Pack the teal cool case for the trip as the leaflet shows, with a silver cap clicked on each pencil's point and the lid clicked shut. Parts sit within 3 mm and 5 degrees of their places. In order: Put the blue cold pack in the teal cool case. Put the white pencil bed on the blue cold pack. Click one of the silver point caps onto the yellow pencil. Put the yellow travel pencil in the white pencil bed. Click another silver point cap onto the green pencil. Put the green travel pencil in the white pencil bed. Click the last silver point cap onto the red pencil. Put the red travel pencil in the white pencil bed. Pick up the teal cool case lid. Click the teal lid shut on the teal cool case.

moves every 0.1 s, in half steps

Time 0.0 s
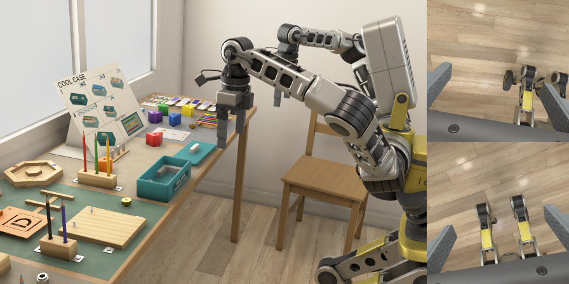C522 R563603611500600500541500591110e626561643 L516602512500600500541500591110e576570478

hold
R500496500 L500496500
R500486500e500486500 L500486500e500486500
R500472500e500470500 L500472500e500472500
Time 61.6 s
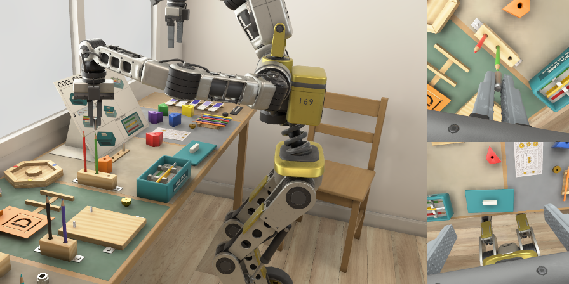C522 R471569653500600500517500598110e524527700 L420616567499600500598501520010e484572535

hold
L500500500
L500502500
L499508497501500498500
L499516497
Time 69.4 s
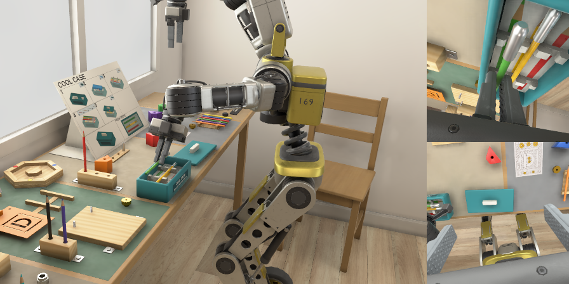C522 R471568653500600500517500598110e524527700 L466648572476584450595508469006e485583531

L500540500
L500530500
L500516500
hold
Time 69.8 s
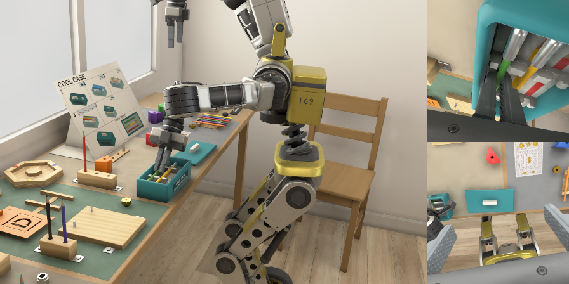C522 R471569653500600500517500598110e524526700 L466655573476584451595509470006e484584532

hold
L503500499500500500510
L503500499500500500506
hold
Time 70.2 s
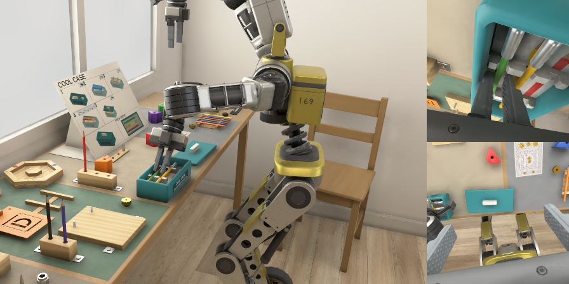C522 R471569653500600500517500598110e524526701 L466655572476584451595509470012e484584532

hold
hold
L500474500
L499446502
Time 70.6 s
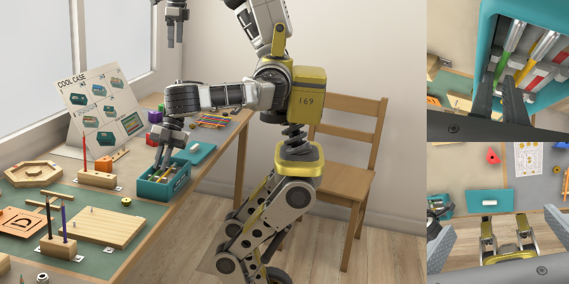C522 R471569653500600500517500598110e524526701 L466651573476584451595509470012e485583532

L492432514504502498500
L481434531508502495516e497458512
L462464559514502492500e483464532
L446498586519504488500
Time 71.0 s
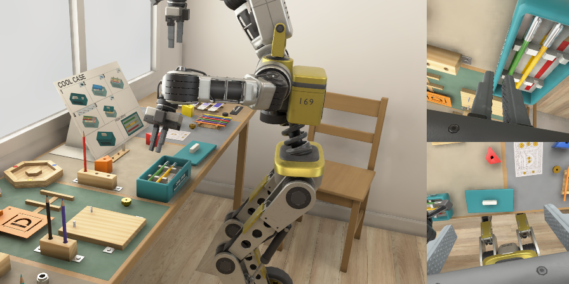C522 R471569653500600500517500598110e524527700 L460640582480589458595507469012e484576534

L438514598523506486500
L438518598524506487500
L438520598525506489500
L437520600525506489500
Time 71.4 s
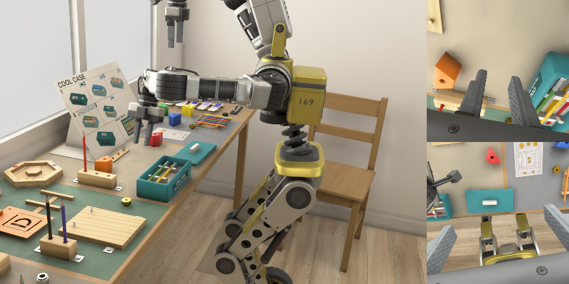C522 R471569653500600500517500598110e524527700 L446644604488596475594503466028e476579548

L437520600524506487500
L438518598524506487500
L442518593523504488500
L447516585521504492500e490522578
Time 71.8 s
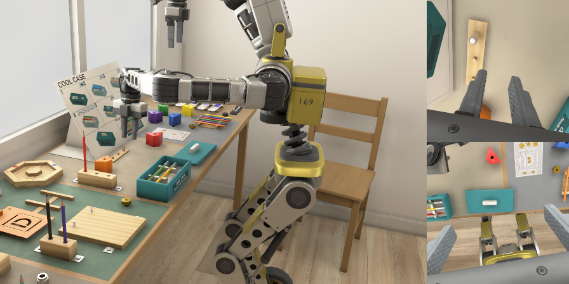C522 R471569653500600500517500598110e524527700 L434648625498600493593500463028e472585566

L460514567516504493500e496514568
L472508546512504496500
L487506522
hold
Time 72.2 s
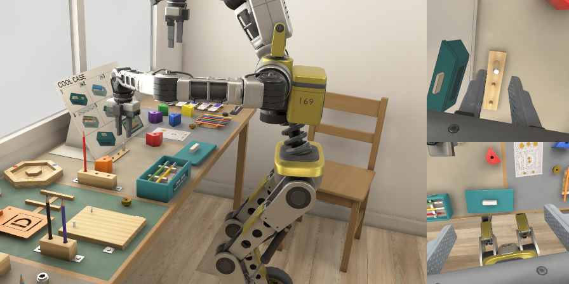C522 R471569653500600500517500598110e524527700 L429649634501600500592499461028e472588577

L498502499
hold
L500504500
L498524499500498500500
L496544500
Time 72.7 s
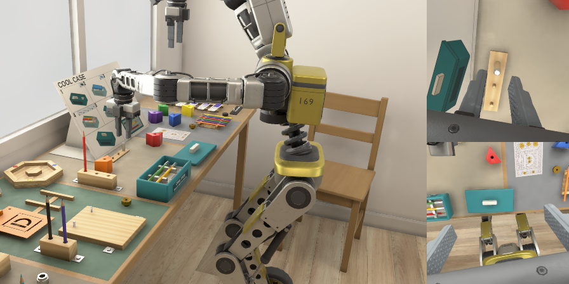C522 R471569653500600500517500598110e524527700 L428651634500600500592500461028e472589577

L497550501
L500542500
L500524500
L500508500
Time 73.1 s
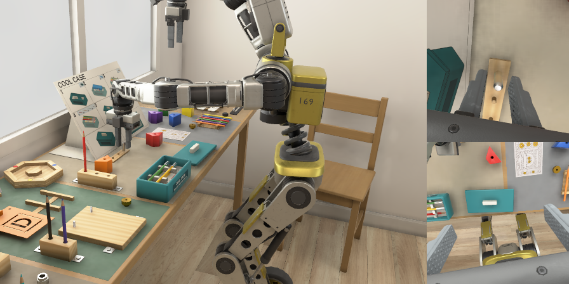C522 R471569653500600500517500598110e524527700 L428660634500600500592500462028e472594578

hold
L500500500500500500472
hold
hold
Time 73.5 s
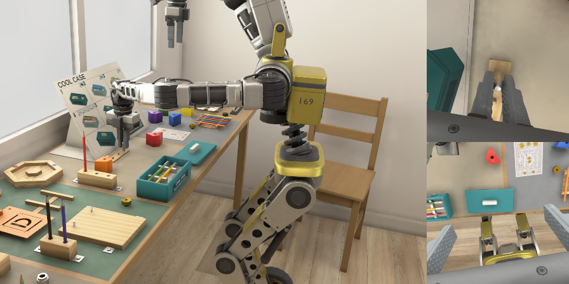C522 R471569653500600500517500598110e524527700 L428660634500600500592500462010e472594578

hold
hold
hold
L500470500
L499438497
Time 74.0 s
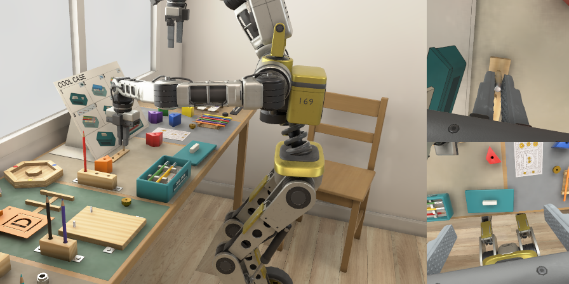C522 R471569653500600500517500598110e524527700 L428656634500600500592500462010e472593578

L496420484500496500500e497454477
L493416465500490500500
L484424434500482500500
L476436408500476500500
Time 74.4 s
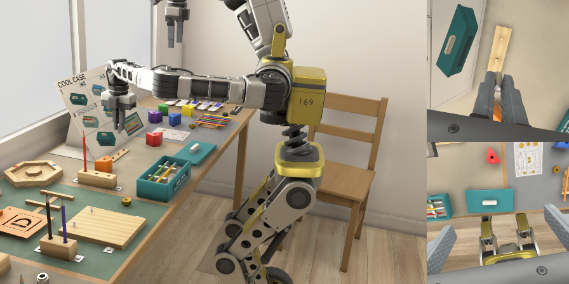C522 R471569653500600500517500598110e524527700 L425639623499600500596501471010e472583570

L471442396501472498500
L471444394500472500500e513470436
L472446392500472500500e513470443
L472446392500472500500e512474453
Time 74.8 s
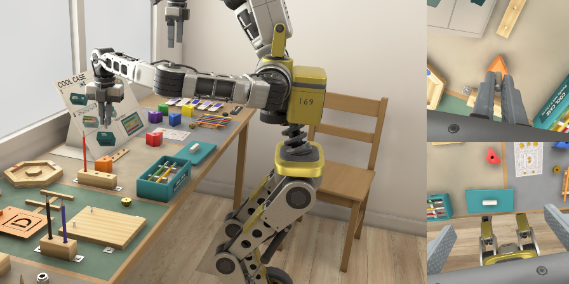C522 R471568653500600500517500598110e524527700 L419626599500600501600500493010e475577555

L471446394498472499500
L470444395498472499500
L472448399500472500500
L474458407499474502500
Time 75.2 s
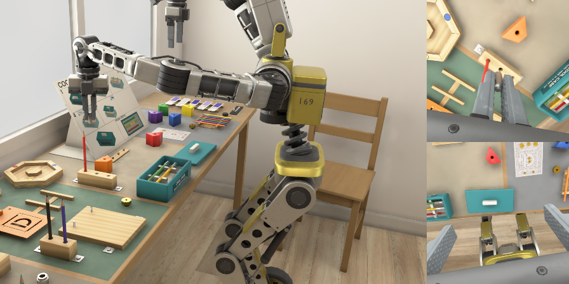C522 R471569653500600500517500598110e524527700 L412614576500600501599500514010e477573548

L483488436499482502500
L491518464500490500500
L495522485
L498508496
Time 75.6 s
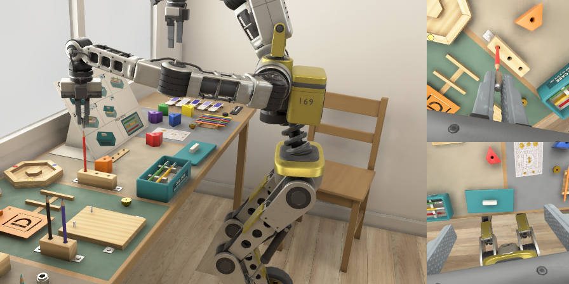C522 R471569653500600500517500598110e524527700 L410616569500600501598500521010e478574546

hold
hold
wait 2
L500506500498500499500
L500514500
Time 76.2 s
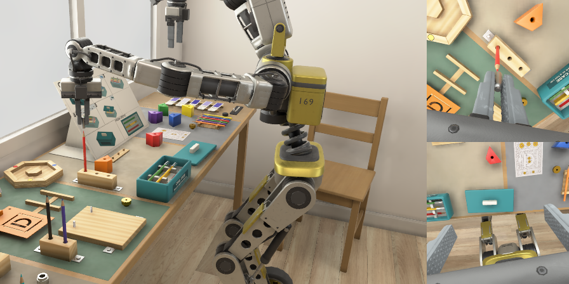C522 R471569653500600500517500598110e524527700 L410616569500600500598500521010e478574547

L500524500
L498532499
L498534499e504506493
L500534500e505508491
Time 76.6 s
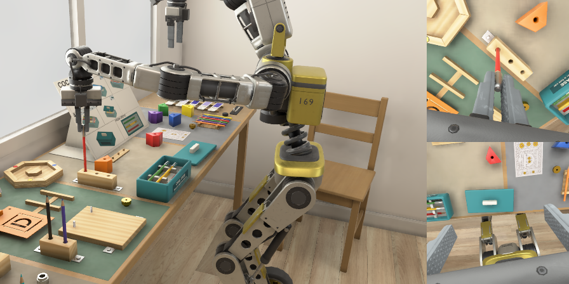C522 R471569653500600500517500598110e524527700 L410623569500600500598500521010e478576546

L500530500
L500524500500502500500
L501522498
L499520497
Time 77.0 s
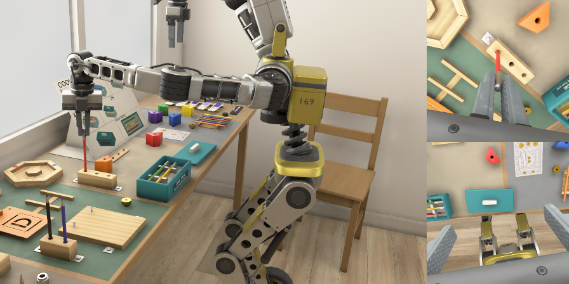C522 R472568653500600500517500598110e524527700 L410625569499600500598501520010e478577545

L499504497
L501486498
L500470500
L500462500
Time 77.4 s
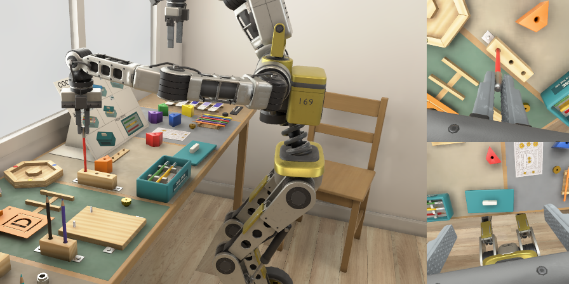C522 R471569653500600500517500598110e524527700 L410622569500600500598500520010e478576545

L500478500
hold
L500500500
hold
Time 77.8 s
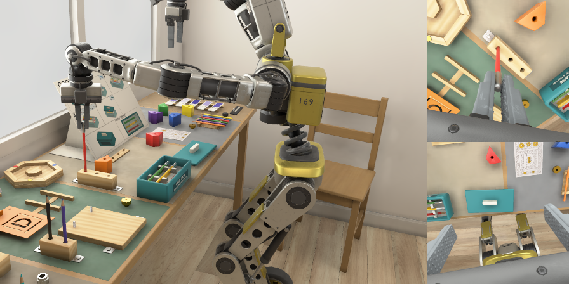C522 R471569653500600500517500598110e524527700 L410620569500600500598500520010e478575546

L500502500
L500522500
L500540500
L500530500
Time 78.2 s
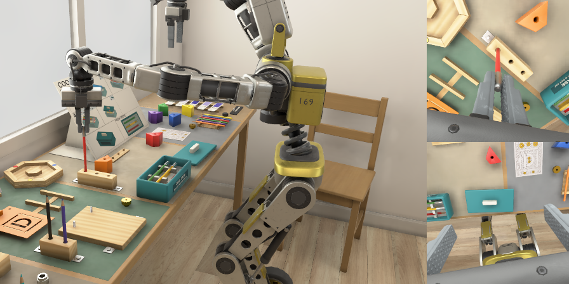C522 R471569653500600500517500598110e524527700 L410624569500600500598500520010e478577545

L500510500500500500520
hold
hold
hold
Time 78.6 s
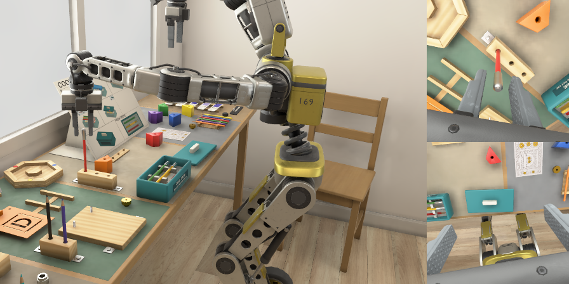C522 R471569653500600500517500598110e524527700 L410625569500600500598500520030e478577545

L500502500502500501500
L499508502512500503500
L499518502526500504500
L500526500538500507500
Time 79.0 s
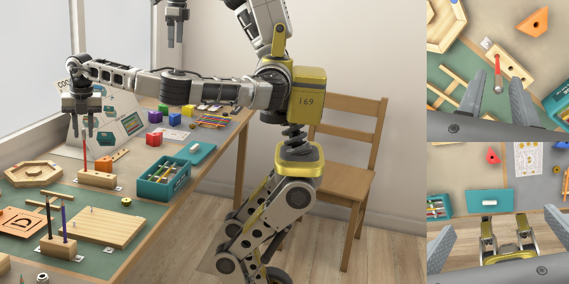C522 R471569653500600500517500598110e524527700 L410627569498600509598500520030e479580542

L501530503548500510500e531532441
L501530503551500512500
L501530503552500510500
L499530502554500511500
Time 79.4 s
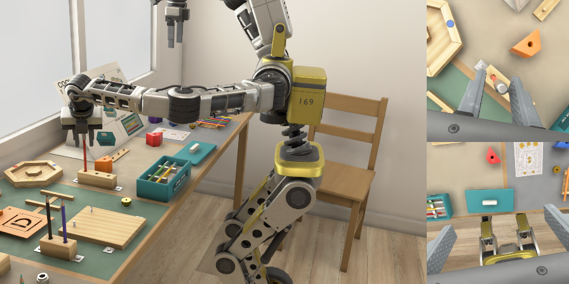C522 R471569653500600500517500598110e524527700 L410634570491589545598500520030e486588530

L499528502554500511500
L500526500549500511500
L500522500546500509500
L499516497535500507500
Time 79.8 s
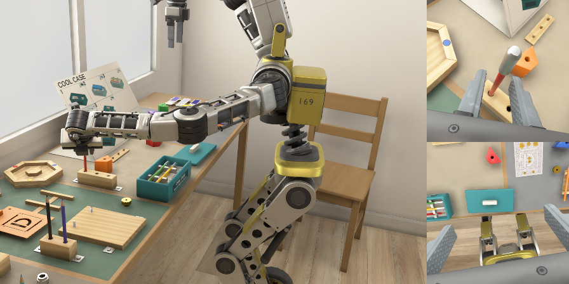C522 R471569653500600500517500598110e524527700 L410640570485564575598500520030e490599526

L498512499525500506500
L500506500512500503500
L502502501504500500470
hold
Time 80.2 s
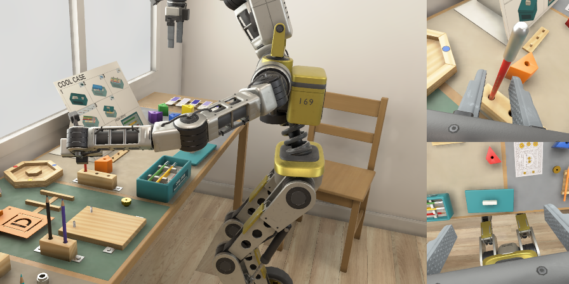C522 R471569653500600500517500598110e524527700 L410641570483554582598500520028e491603526

hold
hold
hold
hold
L500470500
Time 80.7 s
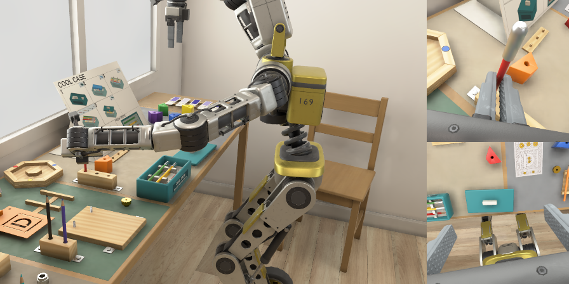C522 R471569653500600500517500598110e524527700 L410641570483554582598500520006e491603526

L502442501498500499500
L506432501491502499500e505458484
L512440500481506500500
L523466497467510501500
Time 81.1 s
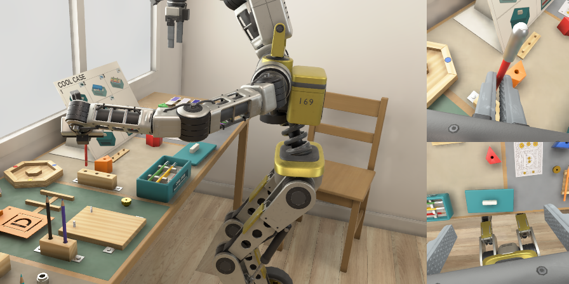C522 R471569653500600500517500598110e524527700 L412627570485563576599502517006e492595523

L534494495453514500500
L538506495447516499500
L541506494446516500500
L547508496446516500500
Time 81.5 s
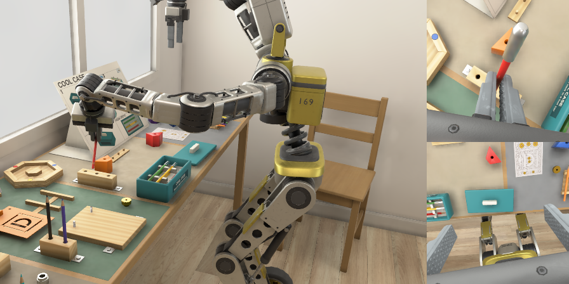C522 R471569653500600500517500598110e524527700 L421628569492588547600507503006e493588521

L557512495446516500500
L570520496446516500500
L584528497447516499500
L598534500447516499500e510490492
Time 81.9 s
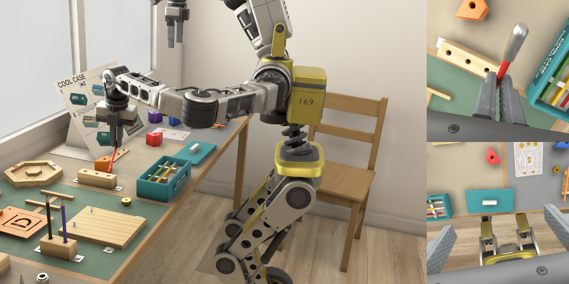C522 R471569653500600500517500598110e524527700 L437633568495600508599506489006e496585519

L608538502445516498500e505492496
L616540502445518498500e495498504
L615540504447516499500e485504514
Re499500502 L610538503449516500500e472504527
